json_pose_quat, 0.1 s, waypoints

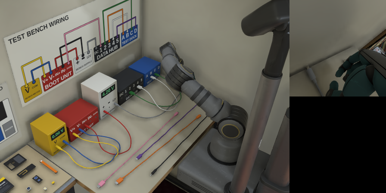R 421 -266 54, 11 -12 -99, -93 -35 -6, 4, tips 15 27 91, 15 51 92, 5 36 63. Base. Camera -228 942 995, 48 -64 -61, -79 -61 2
{"arm": {"position": [0.421, -0.266, 0.054], "rotation": [0.020, 0.819, -0.568, 0.079], "gripper": 0.004, "thumb": [0.015, 0.027, 0.091], "index": [0.015, 0.051, 0.092], "middle": [0.005, 0.036, 0.063]}, "base": [0.000, 0.000, 0.000]}

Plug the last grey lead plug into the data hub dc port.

{"arm": {"position": [0.419, -0.274, 0.051], "rotation": [0.022, 0.811, -0.579, 0.080], "thumb": [0.015, 0.028, 0.091], "index": [0.015, 0.052, 0.091], "middle": [0.005, 0.036, 0.062]}, "base": [0.000, -0.001, 0.000]}
